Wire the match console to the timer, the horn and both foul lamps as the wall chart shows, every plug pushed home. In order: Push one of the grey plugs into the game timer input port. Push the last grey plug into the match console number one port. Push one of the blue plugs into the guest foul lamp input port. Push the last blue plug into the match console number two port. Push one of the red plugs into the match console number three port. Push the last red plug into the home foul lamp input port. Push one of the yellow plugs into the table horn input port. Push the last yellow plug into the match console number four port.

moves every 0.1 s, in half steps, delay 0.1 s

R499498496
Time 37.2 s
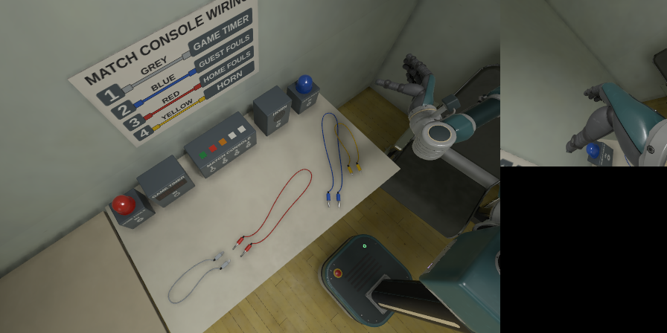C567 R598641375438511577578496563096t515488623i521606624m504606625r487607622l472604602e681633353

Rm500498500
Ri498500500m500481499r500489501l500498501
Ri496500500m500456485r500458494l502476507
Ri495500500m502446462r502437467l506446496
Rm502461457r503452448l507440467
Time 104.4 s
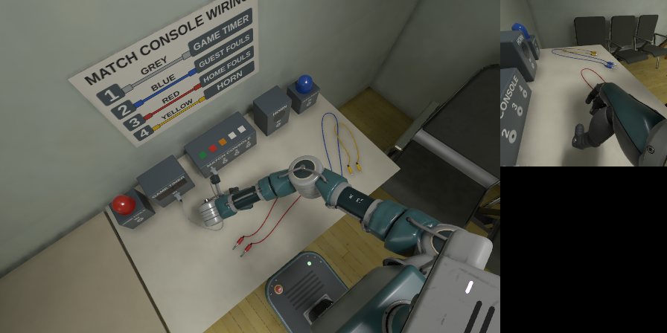C567 R492739325498583556600500503027t517518608i516577609m506543574r490540566l479539559e540671309

R561498505502564499500t500503499i501494499e506478517
R563498504502564499500i501495500e512480523
R563498506502566499500i500496500e518480528
R563498506502566499500t500501500i500497500e527484531
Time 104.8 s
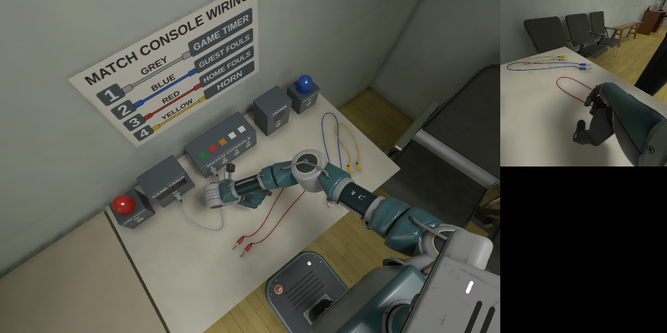C567 R506739326523582552591500459018t517523606i517569608m506543574r490540566l479539559e542668313

R563498506500566500500t501503500e543494534
R565498506500566500500t500501500i500498500e554502537
R565500506500564500500t500504499i501495498m500500498r500501498l500500499e563510536
R565498506500564500500t499500500i500499500m500501500r500501500l500499500
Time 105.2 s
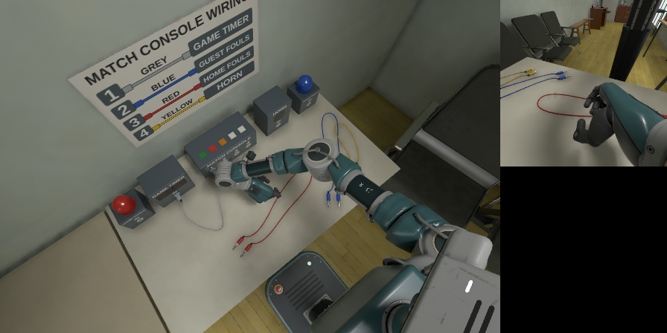C567 R521739327546582534559501419013t517526606i518565607m506543574r490540565l479539559e553667322

R565498506500564500500t501501500i500502500m500500501r500500501
R565500506500566500500t501501501m500500501l500500501
R565502506500566500500
R568500507500564500500
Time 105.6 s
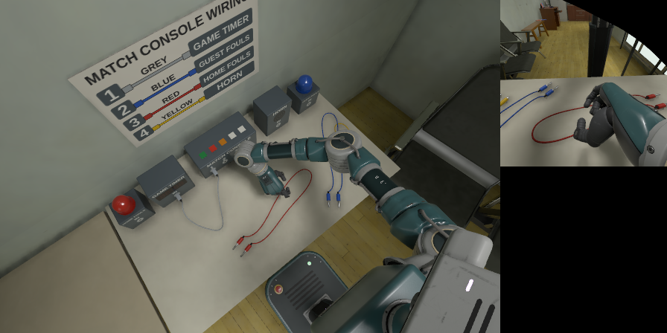C567 R533739328555582514523501403013t518527607i518566607m506543574r490540566l478539560e566669327

R568500507500564500500e600498522
R568500507498564501500e604494516
R568502507500566500500
R570504506500566500500
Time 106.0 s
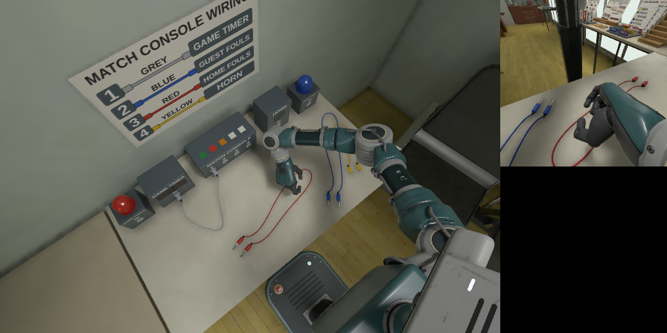C567 R548739329555582485473500404012t518528607i518567607m506543574r490540566l478539560e593669332

R571504506500564500500
R571504506501564502500
R571506506501564502500
R571508506501564502500e609476474
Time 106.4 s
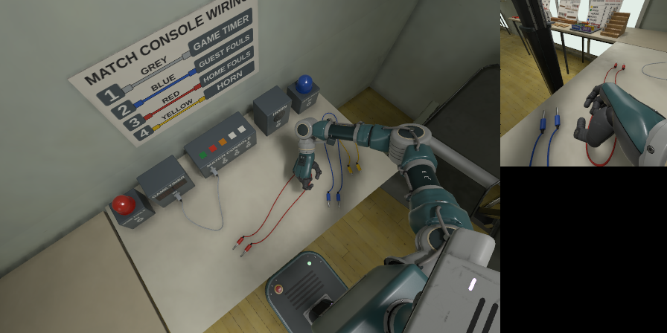C567 R560740329544583465438500422012t518528607i518567607m506543574r490540566l478539560e611667331

R571512506500564500500e602472470
R573514505500566500500e599472463
R573518503500564500500e592470459
R570520502503562501500
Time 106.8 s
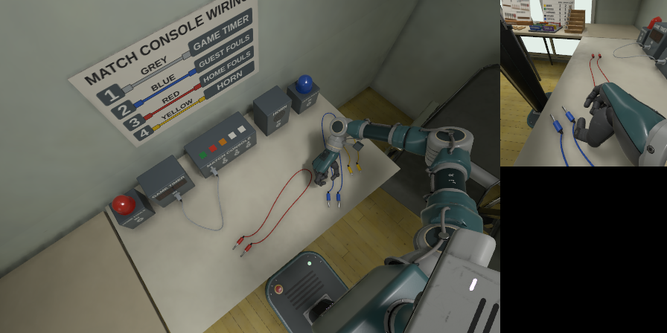C567 R576743331521582448408500462012t518528607i518567607m506543574r490540566l478539560e637661323

R566524501503560501500
R557520500500552500500
R549516501500542500500
R535512499502532499500
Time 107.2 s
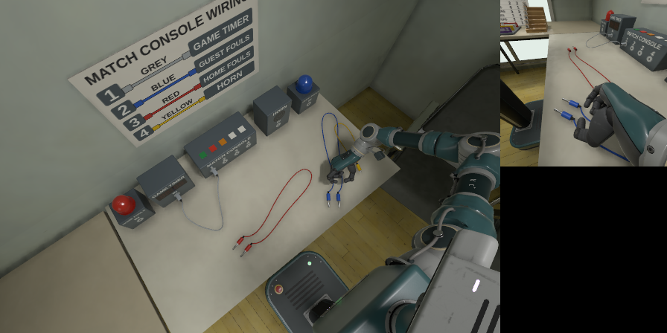C567 R586747331503583444400500495012t518528607i518567607m506543574r490540566l478539560e647656317

R527508499502524499500
R514504497
R506502498500504500500
hold
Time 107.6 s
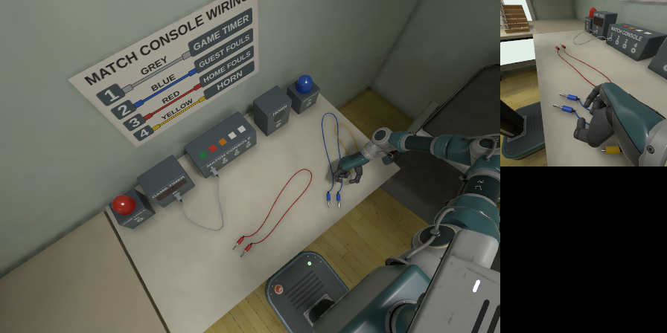C567 R590749331495583444400500509012t518528607i518567607m506543574r490540566l478539560e652653314

hold
R499498496
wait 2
R493506485506500500500
R486516471513500500500
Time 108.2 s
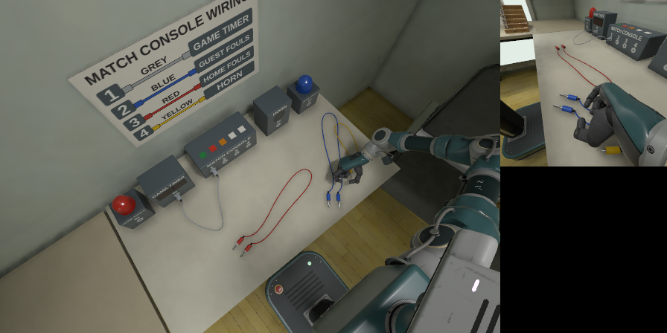C567 R590749331495583444400500509012t518528607i518567607m506543574r490540566l478539560e652653314

R479526456516500499500
R478532453520500497500
R483538455516500499500
R492538465513500500500
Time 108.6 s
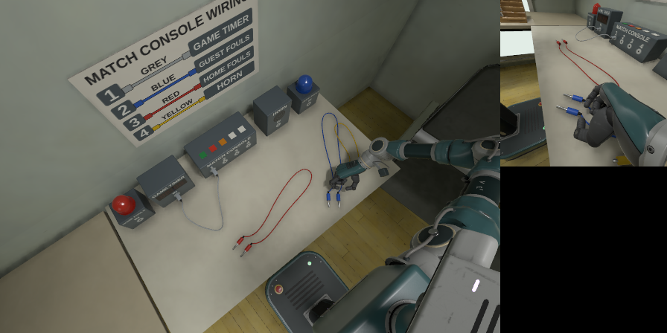C567 R587754325496588453400500509012t518528607i518567607m506543574r490540566l478539560e653652312

R503532478
R511524488
R509512497
R503504497
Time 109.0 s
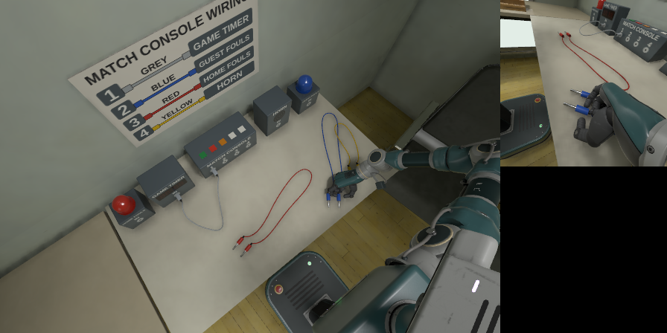C567 R587761320496591458400500509012t518528607i518567607m506543574r490540566l478539560e653654312

hold
hold
hold
hold
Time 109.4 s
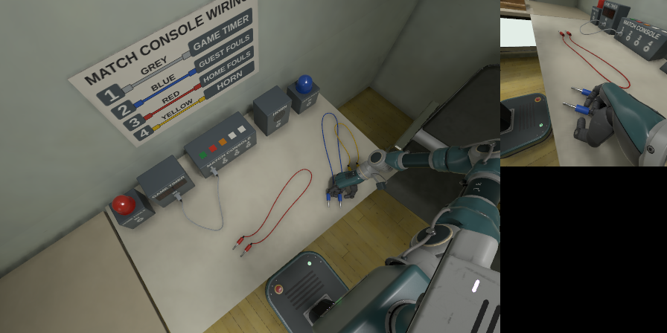C567 R587761320496591458400500509012t518528607i518567607m506543574r490540566l478539560e653655312

R498498501
hold
hold
hold
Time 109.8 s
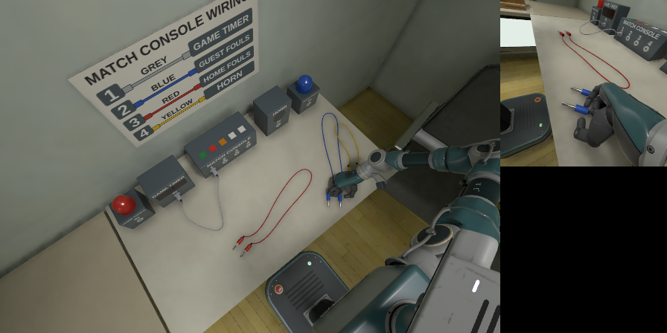C567 R587761321496591458400500509012t518528607i518567607m506543574r490540566l478539560e653655312

hold
hold
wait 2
R499500496
R499502496
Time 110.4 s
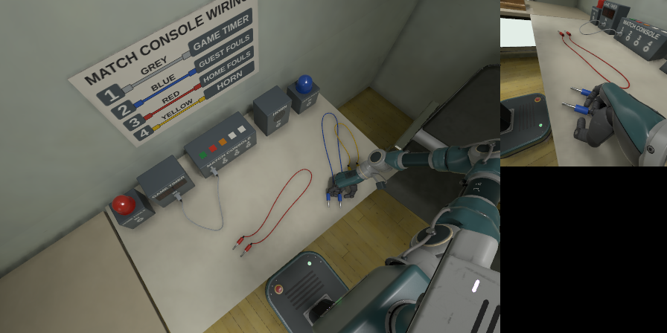C567 R587761321496591458400500509012t518528607i518567607m506543574r490540566l478539560e653655312

R499504498t500504499i500497500
Rt500505500i500495501
R499502498
Ri500495500
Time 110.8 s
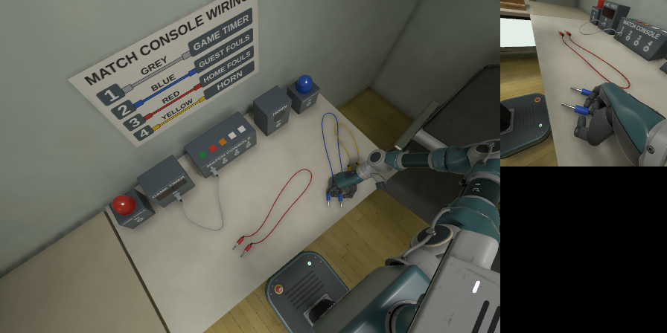C567 R587762321496591458400499509006t518532607i518563608m506543574r490540566l478539560e653655312

Ri501495500
R501504497t500501500i501495500
Rt499499499i500499499
Rt499503498i500496498m500500498r500500498l501500498
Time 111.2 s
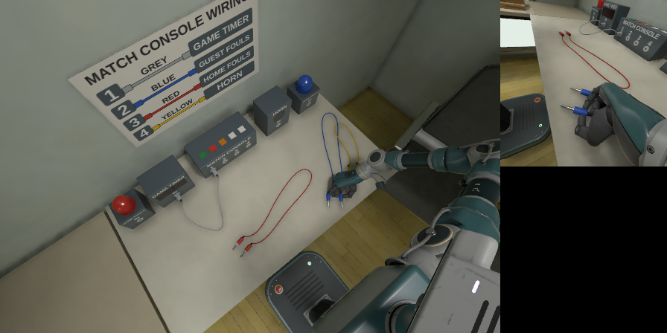C567 R587762321496590458400499509004t518532606i518559608m506543574r490540566l478539560e653655312

Rt500506497i501494497m500500497r500500497l501500497
R501504497m500500497r500500497
Rm500500497r500500497l501500497
Ri501494498m500500497r500500497
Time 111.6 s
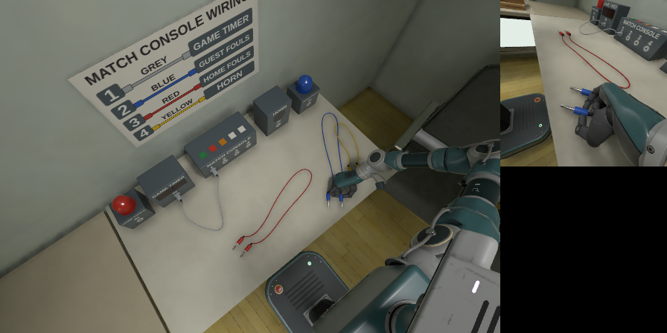C567 R587762321496591458400499509002t518534605i519559607m507544570r490540563l479539557e653655312

Rm500500497r500500497l500500498
Rm500500497r500500497l500500498
hold
Rm500500497r500501497l500501498
hold
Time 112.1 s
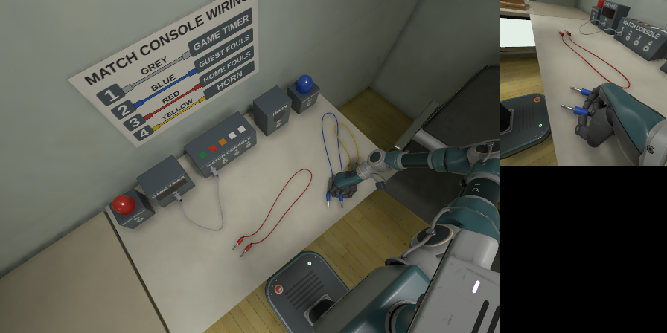C567 R587762321496591458400499509002t518534605i519559607m507544566r490540559l479539554e653655312

hold
Rt500507497i501493497m500501498r499501499l500501499
Ri501492497e505512490
Rr500501499l500501499e509520482
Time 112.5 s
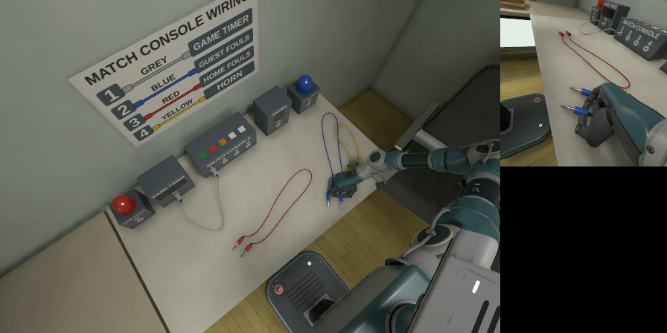C567 R587762321496591458400499509002t518534605i519559607m507544564r490541557l478541552e653655312

Rr500501499e510520480
Re510520480
Re509522478
Re511524475
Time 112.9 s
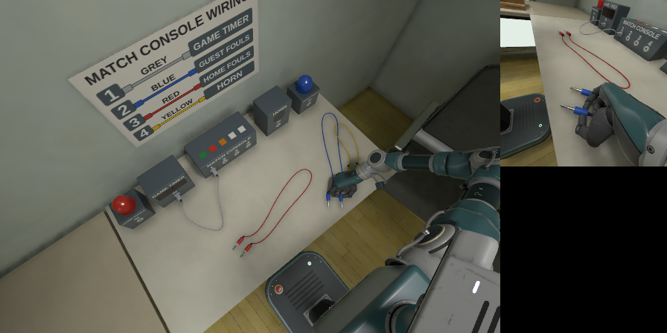C567 R587762321496591458400499509002t518534606i518558607m507545563r490542556l478542551e655659307

Re510524473
Re509526472
Re509530470
Re508534468
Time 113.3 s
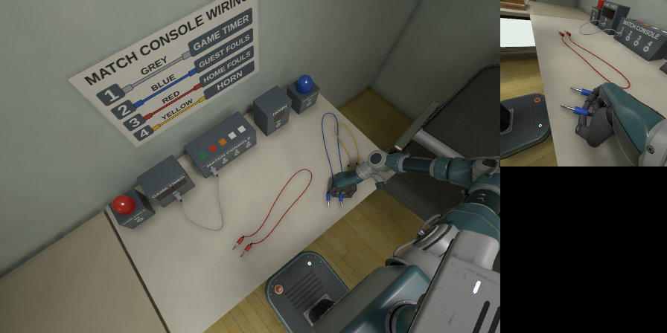C567 R587762321496591458400499509002t518534606i518558607m507545563r490542556l478542551e657663303

R501504496e507536464
Re506540460
Re503544457
Re501548451
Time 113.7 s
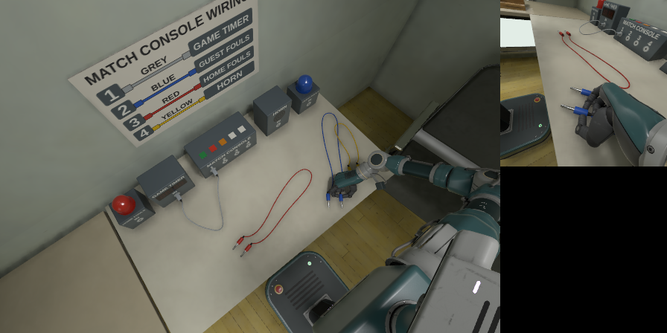C567 R587762321496591458400499509002t518534606i518558607m507545563r490542556l478542551e658669297

Re496552449
Re491556448
Re485558448
R501496497499502498500e487544456
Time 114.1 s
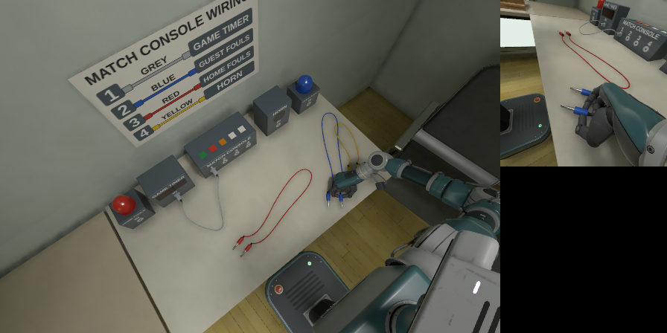C567 R587762321495591458400499509002t518534606i518558607m507545563r490542556l478542551e658678288

R500476500e501512477
R497454516498510501500
R491442543496526501500t500503499i501496498r500501499
R485440570492544503500t500502499r500501500
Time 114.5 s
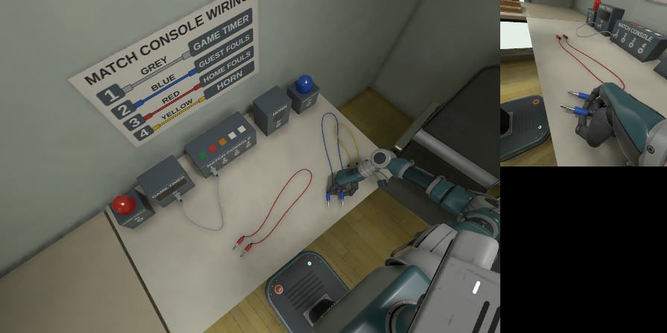C567 R587756323493590457401499514003t518534606i518558608m507545563r490542556l478542551e658682282

R482444586491556503500m500500501
R480452593491562505500r500500501
R481458595493564504500t500503498
R482464592493564504500
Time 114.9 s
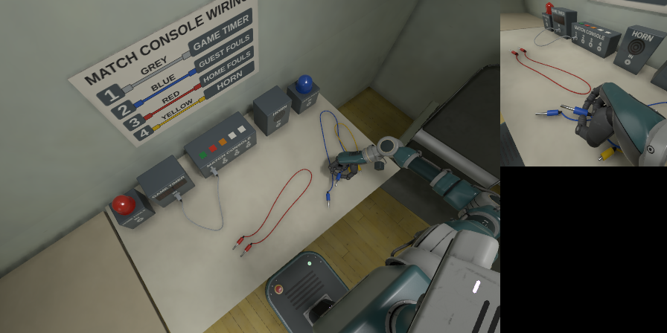C567 R583745340474587458414499550003t518533606i519559608m507545564r490543556l478542551e658680284

R485470589495564504500t500504498i501495498
R488480584497564505500t500505498i501494497m500500499
R489486580499564504500t500506497i501493496r500500499e498494513
R489492575499564503500t500507497e497490518
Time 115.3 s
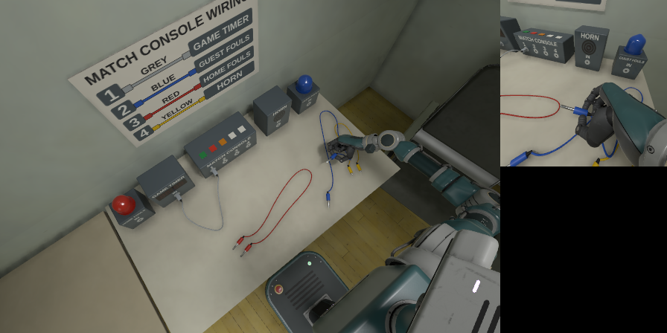C567 R579740359455584470444499583003t518534606i519558608m507545563r490543557l478542551e657680286

R490494573500564500500t501508496i502492496e493496517
R491496568502564499500e478526505
R494500563501564497500i501492496e458562487
R497502560501564497500
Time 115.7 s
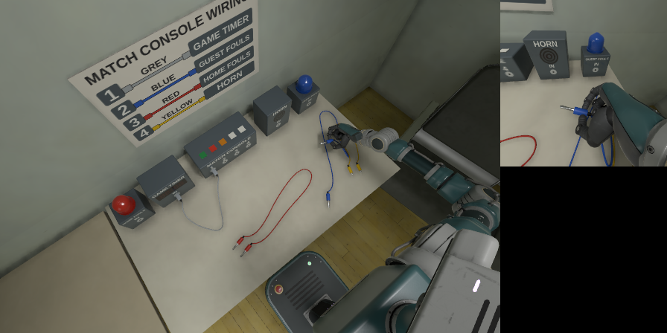C567 R577739377446584494490500599003t518534606i520558607m507545563r490543556l478542551e653684288

R500506557503564495500
R501512554501564491500
R501516552499566490500
R502520550497566491500
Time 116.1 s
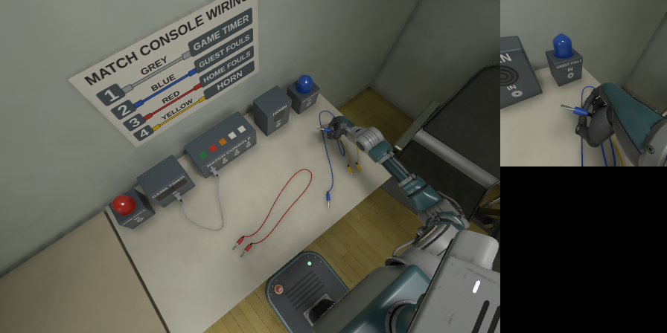C567 R578740388450585515528500596002t518534606i518558607m507545563r490543556l478542551e640698284

R505526547494564489500
R509530546494564489500e391528532
R506532544494562487500
R498532545494554489500
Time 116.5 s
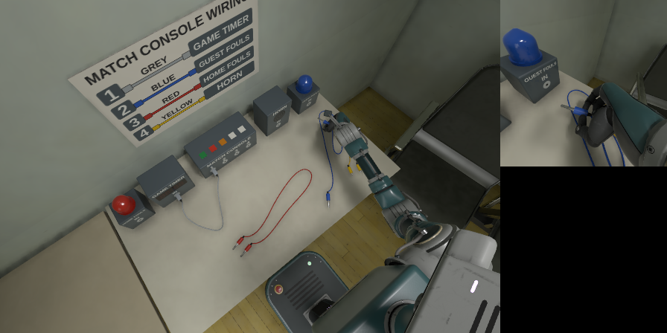C567 R580746399465588531567501575002t518534606i518558607m507545563r490543556l478542551e617708287

R483530550495538491500
R475524551496524495500
R472516541499512496500
R479510526
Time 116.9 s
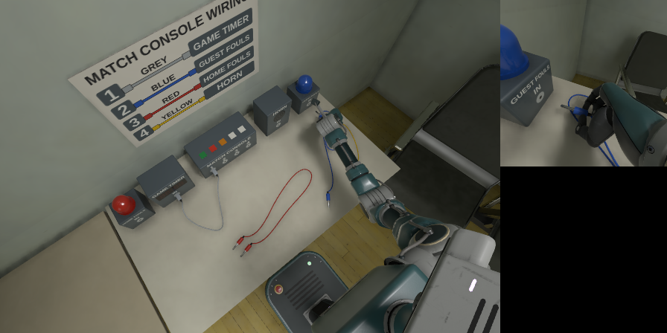C567 R577752410476591535583500556002t518534606i518558607m507545563r490543556l478542551e599707298

Rt500506497i501494497
Rt500503498i501496498
R499498496t500502499i500497499
Rm500500501r500500501
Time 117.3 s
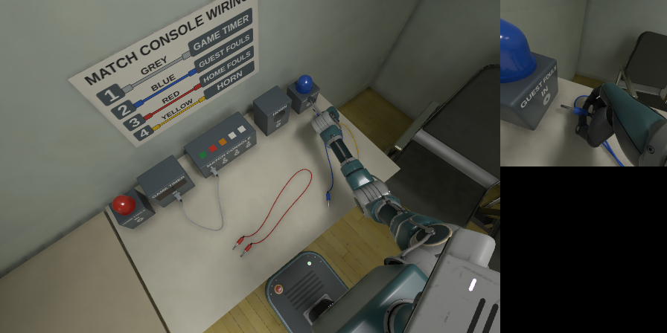C567 R575753412477591535583499556003t518534606i518559608m507545563r490543556l478542551e595704302

Ri501496498
Rl500500501
hold
R496498508m500500501
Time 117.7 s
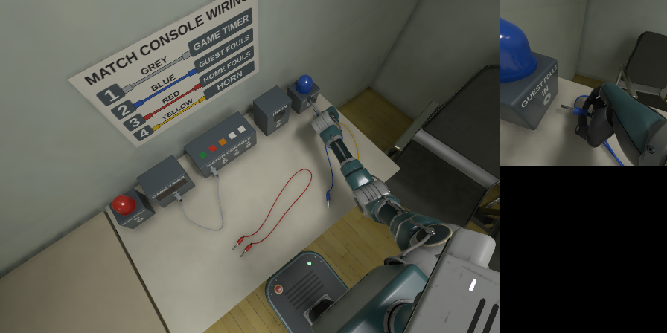C567 R575753412477591535583499556003t518533606i519559608m507545564r490543557l478542552e595704302

R490498520i500497499r500500501
R485498526t500502499m500500501l501499501
R484498522m500500501
R489498510r500499501
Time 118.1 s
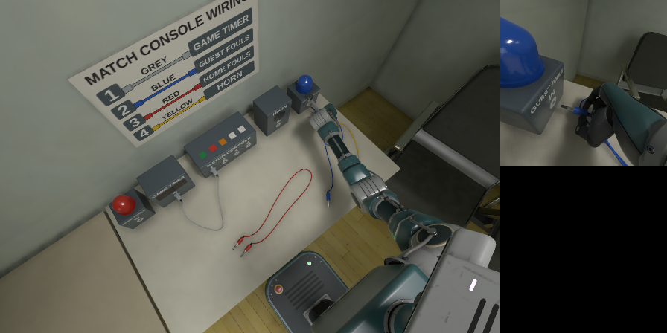C567 R573753416477591535583499556003t518533606i518559608m507545565r490543558l478541553e592702305

Rm500500501
Rl500500501
R501496497
hold
hold
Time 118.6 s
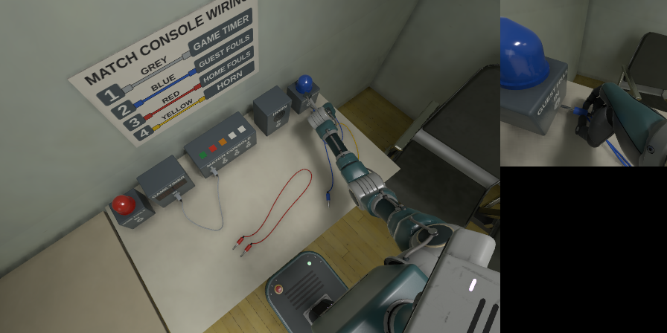C567 R572753417477591535583499556003t518533606i518559608m507545566r490542559l478541554e591701307

R498498501
R495498504
R494498506
R492498507
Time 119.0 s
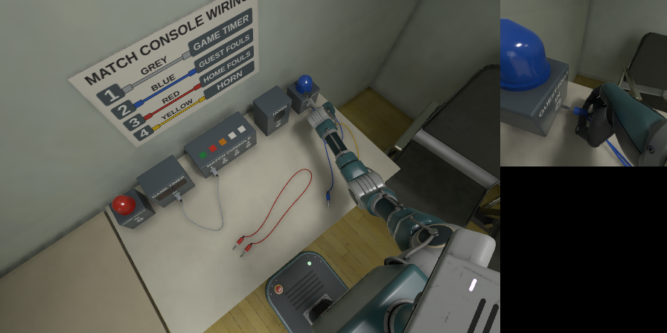C567 R571753418477591535583499556003t518533606i518559608m507545566r490542559l478541554e590700308

R494498506
R493498504
R493496504
hold
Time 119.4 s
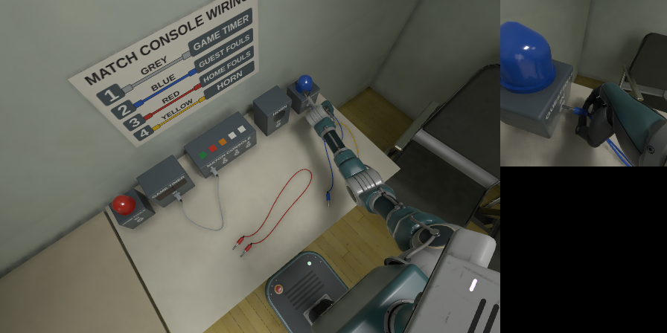C567 R570753420477591535583499556003t518533606i518559608m507545566r490542559l478541554e588698310

hold
hold
R501498496
hold
hold
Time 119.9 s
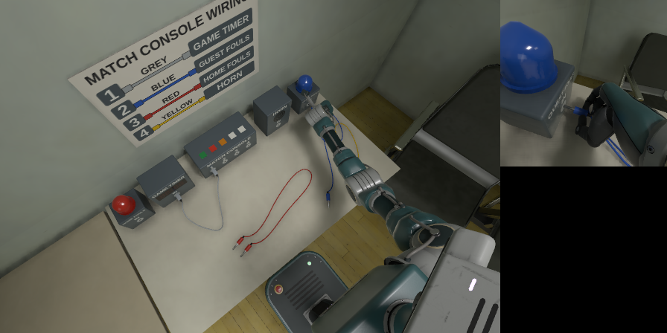C567 R570753420477591535583499556003t518533606i518559608m507545566r490542559l478541554e588698310

R496498501t501504498i501495497m500500501
R492498507t501507497i502492496m500500499l500500499
R487496513m500500498r499501498l500501498
R487496513t501508497
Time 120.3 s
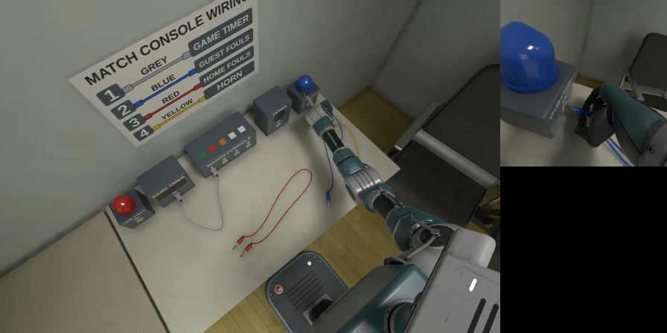C567 R569753421478591535583499555003t518533606i519558607m507545566r490542559l478541553e586696312

R484496514t502509496i501491496m500500498
R482496516500498500500t502511495i501490495r500501499
R482496516t503512494i502488494l500500499
R483498518t504514494i503487493
